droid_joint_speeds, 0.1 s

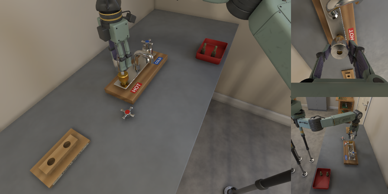R joints 44 110 -90 80 -70 94 135, 801 -17 905, 0 0 -100, -99 14 0, 51. Torso joints 573. Base. Camera 445 286 1243, 40 -50 -77, -80 -60 -3

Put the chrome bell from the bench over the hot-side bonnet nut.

[0.05, -0.08, -0.06, 0.12, -0.06, -0.11, 0.04, 0.65, -0.001, 0.000, 0.000, 0.00]
